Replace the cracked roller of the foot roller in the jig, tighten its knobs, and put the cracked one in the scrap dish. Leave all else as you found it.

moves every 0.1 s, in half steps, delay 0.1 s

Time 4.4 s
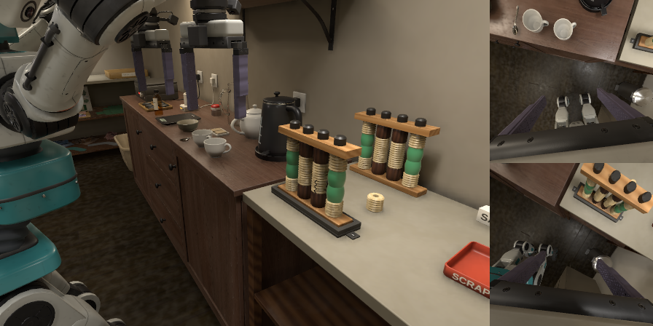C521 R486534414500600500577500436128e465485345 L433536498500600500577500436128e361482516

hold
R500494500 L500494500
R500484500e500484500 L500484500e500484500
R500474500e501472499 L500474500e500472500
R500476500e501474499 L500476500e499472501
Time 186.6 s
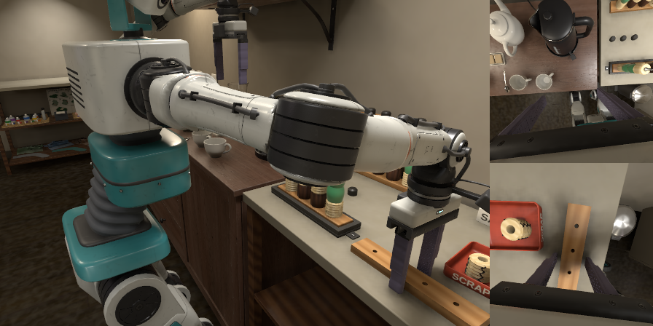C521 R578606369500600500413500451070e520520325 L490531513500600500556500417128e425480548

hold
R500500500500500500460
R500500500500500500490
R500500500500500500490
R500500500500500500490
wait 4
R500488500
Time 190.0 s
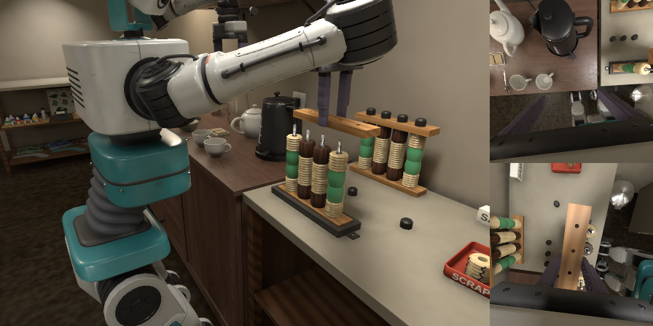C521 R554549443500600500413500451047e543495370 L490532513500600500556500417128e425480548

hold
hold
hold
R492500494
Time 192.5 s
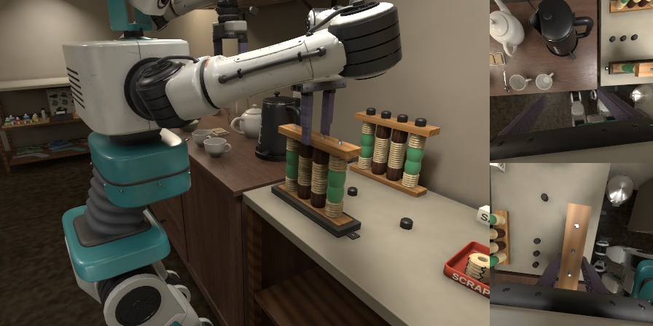C521 R545559439500600500413500451047e543499364 L490531513500600500556500417128e425480548

R500500500500500500516
hold
hold
hold
R500494500
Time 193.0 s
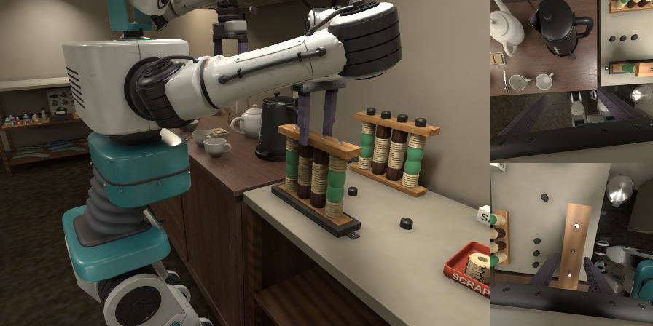C521 R545559439500600500413500451063e543499364 L490531513500600500556500417128e425480548

R500484500
R500470500
R503454497
R517456492500492500483e493480498
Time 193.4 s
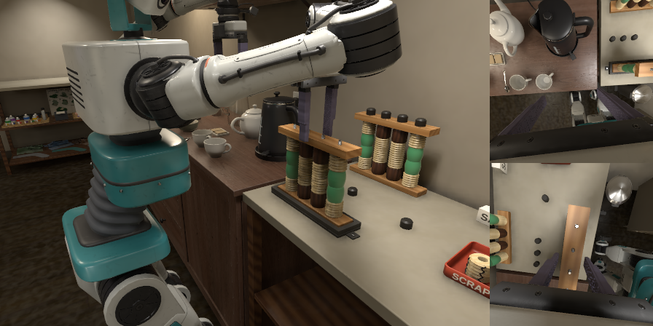C521 R545556439500600500413500451063e543498364 L490531513500600500556500417128e425480548

R537472484500478500500
R560488476500460500500
R580496467500442500500
R590502461500432500500
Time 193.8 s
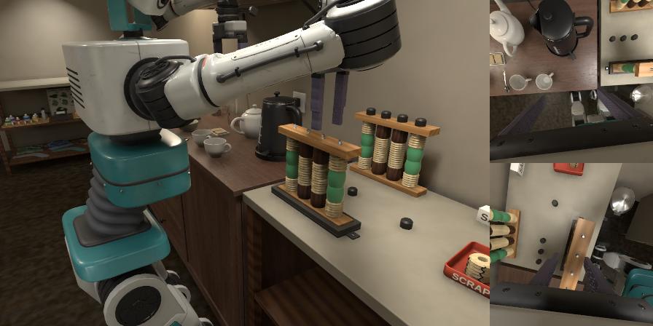C521 R553549435500600500423500437062e542497362 L490531513500600500556500417128e425480548

R593506458499430499500
R590522461499430499500
R583546465500428497500e504518496
R571566470500428497500
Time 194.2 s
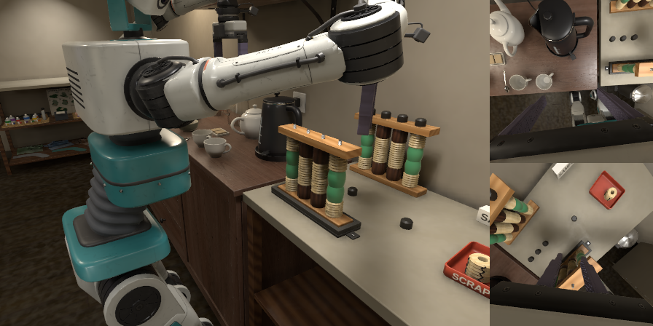C521 R572551427499600500465500407046e543502361 L490531513500600500556500417128e425480548

R558580474500428497500
R553588477501428499500
R551590478500430500500
R548590478499430499500
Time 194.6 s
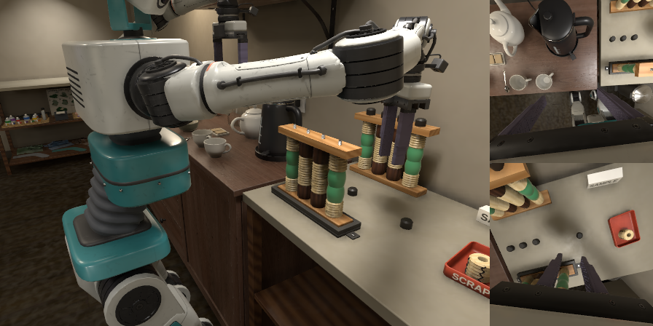C521 R586567421499600500518501402046e544508360 L490531513500600500556500417128e425480548

R546590481500428497500e506528509
R537586486501436499500e505524511
R524578491501452499500
R513564496500470497500
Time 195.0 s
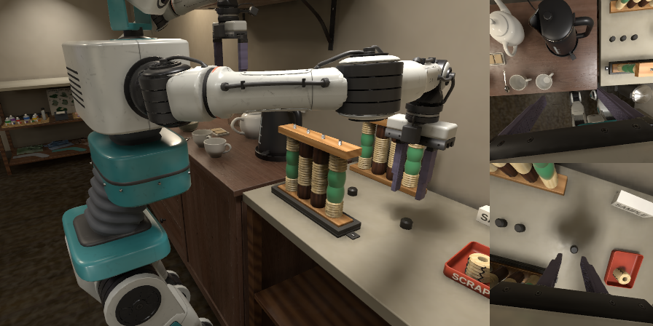C521 R596587416499600500565501424046e545515362 L490531513500600500556500417128e425480548

R504542499500486497500
R500520500
R500508500
hold
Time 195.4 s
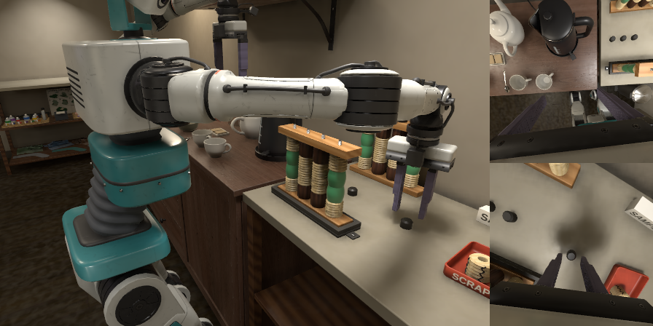C521 R598597416500600500575500434046e545519363 L490531513500600500556500417128e425480548

hold
R500498500
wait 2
R500498500
hold
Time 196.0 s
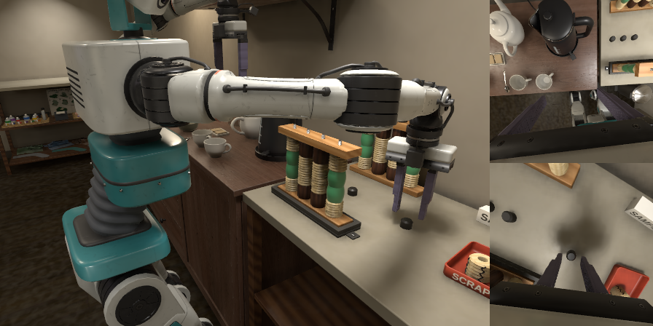C521 R598598416500600500575500433046e545519363 L490531513500600500556500417128e425480548

hold
hold
R501510501
R501520501
R501530501
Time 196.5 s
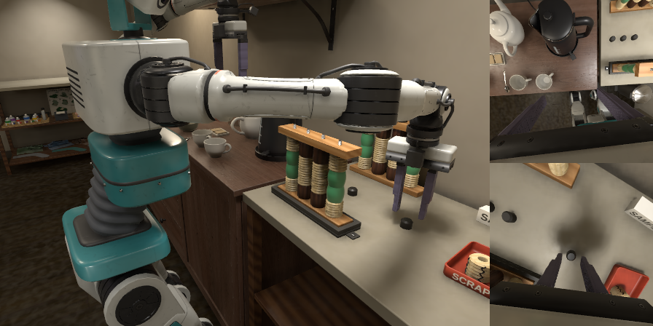C521 R598598416500600500575500433046e546519363 L490531513500600500556500417128e425480548

R500534500
R500530500
R500522500500500500460
R500512500500500500460
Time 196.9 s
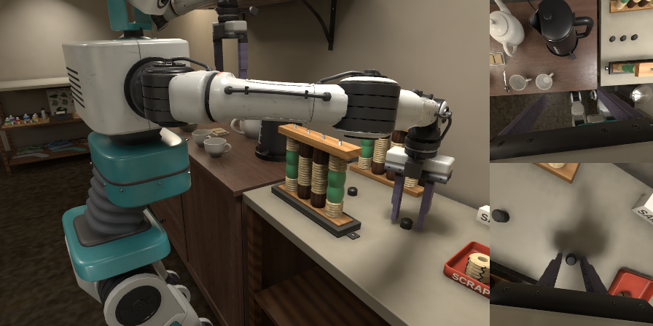C521 R598605416500600500575500433046e546522364 L490531513500600500556500417128e425480548

R500504500500500500460
R500500500500500500462
hold
hold
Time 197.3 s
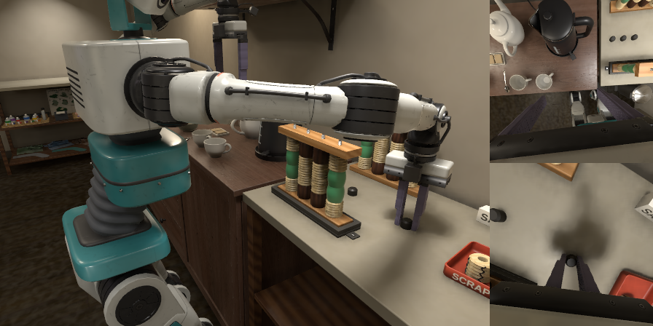C521 R598606416500600500575500433026e546523365 L490531513500600500556500417128e425480548

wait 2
R500488500
R500476500
R500454500
R496436501500496500500
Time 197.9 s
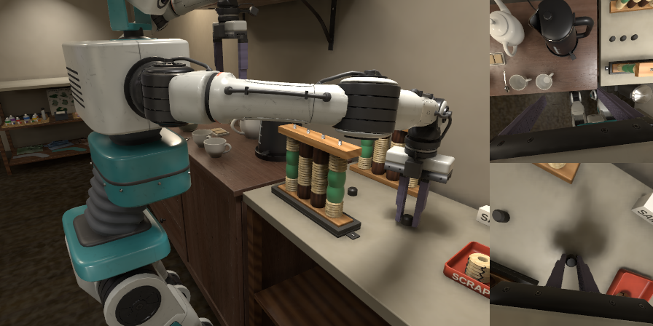C521 R598603416500600500575500433026e546522364 L490531513500600500556500417128e425480548

R490426501500476500500e496466487 Le500500500
R484426501499450501500
R479426501499422501500
R474428502500398500500
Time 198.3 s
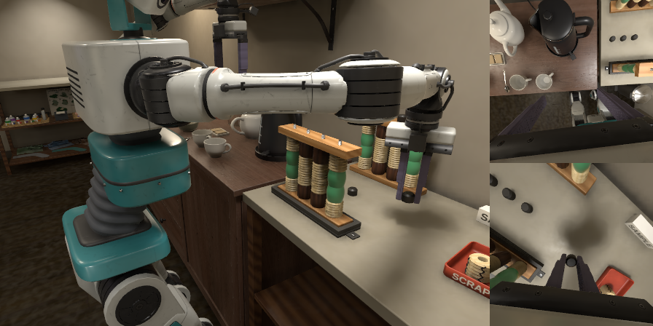C521 R595586416500600500590500456026e545516361 L490531513500600500556500417128e425480548

R472430502500388500500e495474489
R470430504499388501500
R470428504499388501500
R470430504500386503500
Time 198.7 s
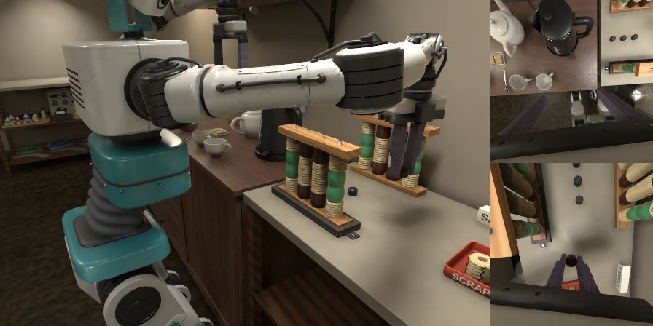C521 R589570417501600500593500538026e543511358 L490531513500600500556500417128e425480548

R470432504500386503500e494480494
R466432505500386500500e494476494
R457440505500386500500e494480494
R450450506500388500500e493488490
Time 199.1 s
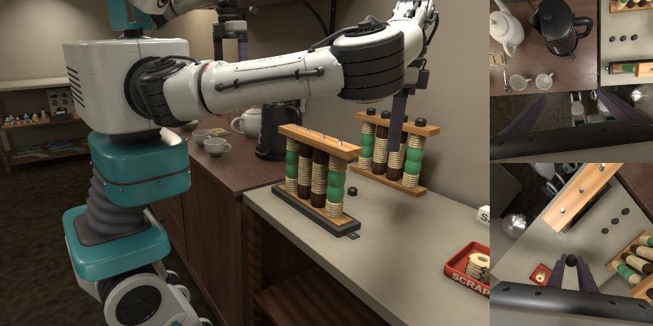C521 R582555418500600500531500595026e542506357 L490531513500600500556500417128e425479548

R445462506499388501500e494492491
R436474506500390503500e495496489
R432486507500410503500e493500484
R431496509501436501500e493502484
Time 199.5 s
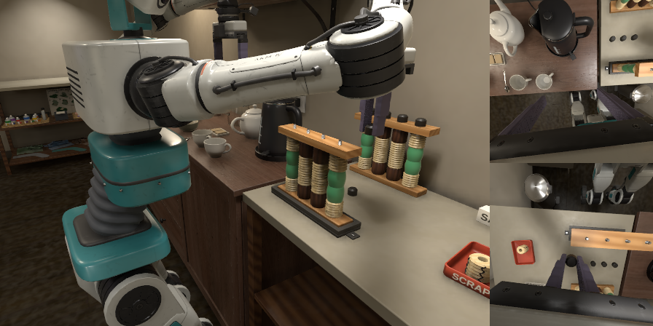C521 R569548419500600500450500587026e541504354 L490531513500600500556500417128e425480548

R435504507501466501500
R445506506
R466512505
R486516503499502501500
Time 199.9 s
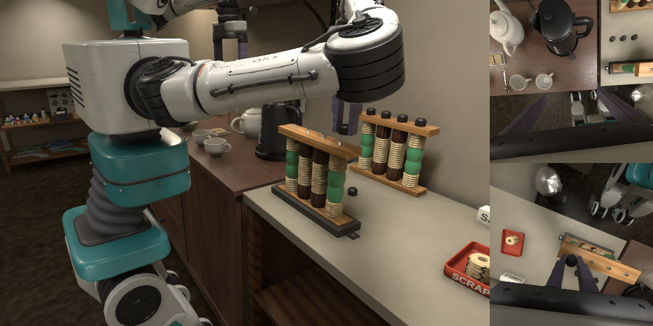C521 R556548421500600501432500574026e539505351 L490531513500600500556500417128e425480548

R497512500
hold
hold
hold
R499506501
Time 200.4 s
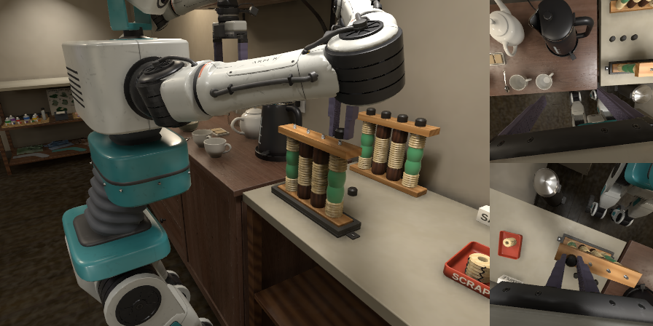C521 R555550421500600500433500574026e539506351 L490531513500600500556500417128e425480548

R499514501
R499516501
R500514500
hold
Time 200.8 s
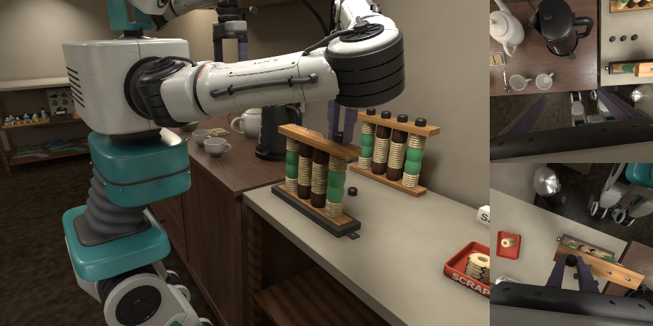C521 R555553421500600500433500574026e539506351 L490531513500600500556500417128e425480548

hold
hold
R500502500500516500500
R500502500500538500500
R500502500500570500500
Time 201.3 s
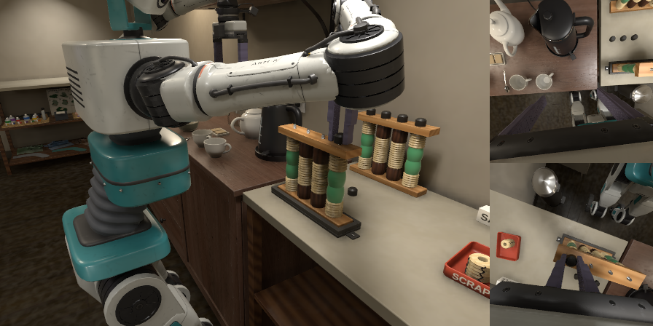C521 R555553421500600500437500577026e539507350 L490531513500600500556500417128e425480548

R500502500500600500500e497492497
R500502500500612500500
R500502500500614500500
R500502500500614500500e497494497
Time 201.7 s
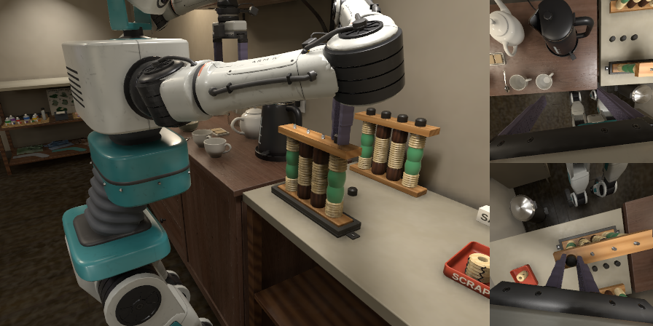C521 R554553421500600500499500600026e539506350 L490531513500600500556500417128e425479548

R500502500500614500500
R501502499500614500500
R501502499500614500500e496492496
R501502499500614500500
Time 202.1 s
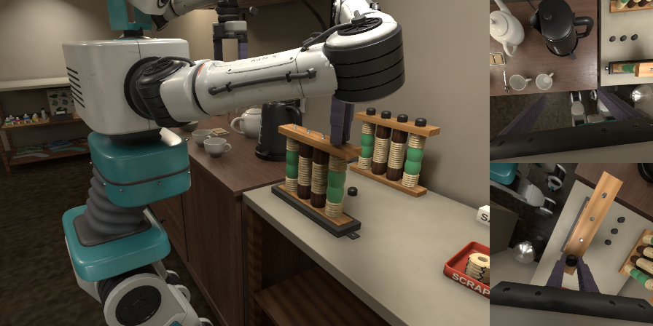C521 R555553421500600500575500566026e539505350 L490531513500600500556500417128e425480548

R500502497500614500500
R499502499500614500500
R499504499499614501500e497492497
R499504499499612501500
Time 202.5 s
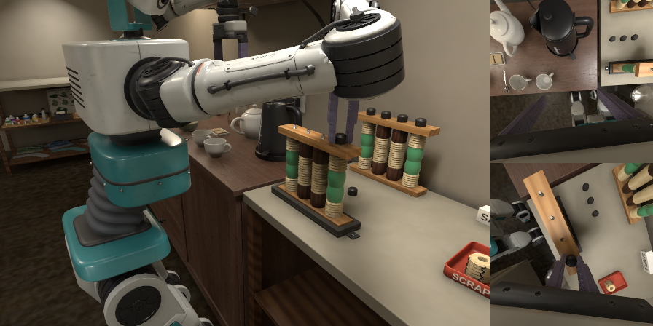C521 R555554421500600501599500485026e538504350 L490531513500600500556500417128e425480548

R499502499499612501500
R499502499499614501500
R499502499499614501500e497490500
R499502499500614500500
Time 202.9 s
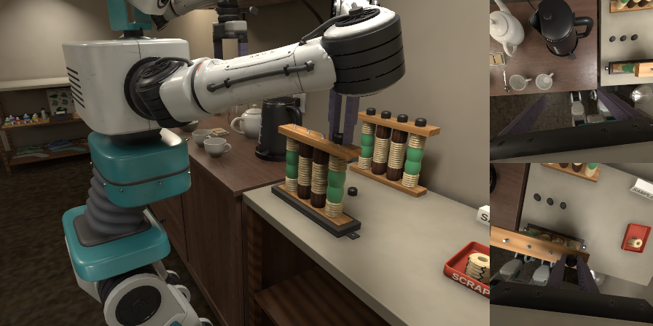C521 R555554421500600500553500415026e538502349 L490531513500600500556500417128e425480548

R497502500499614501500
R497502500499612501500
R497502500500612500500e496488499
R497502500500614500500
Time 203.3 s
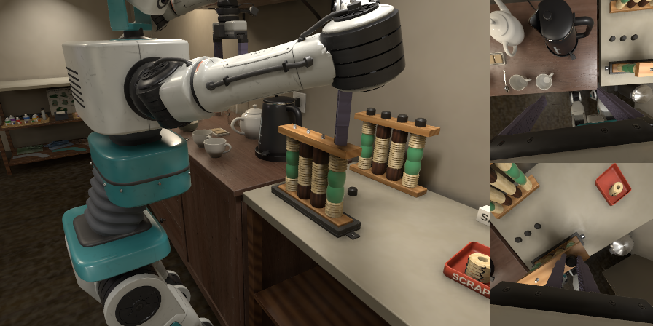C521 R555554421500600500470500405026e537501349 L490531513500600500556500417128e425480548

R497502500499614501500
R499504501501614501500
R499502501500606500511
R499502501500564500500e499492501
